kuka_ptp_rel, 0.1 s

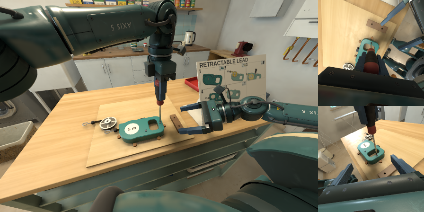R joints 72 108 -86 141 -35 24 -68, 338 -225 107, 51 77 -39, 83 -56 -1, 110. L joints 117 -16 -92 57 -63 96 -14, 408 -159 192, 0 0 -100, -100 -3 0, 29. Torso joints 304. Base. Camera 108 -32 394, 73 -30 -62, -38 -93 0

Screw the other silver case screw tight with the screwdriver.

L: PTP_REL {A1 -0.80, A2 -0.01, A3 1.16, A4 -0.15, A5 -1.23, A6 0.81, A7 -11.97}
L: GRIP(0.4)
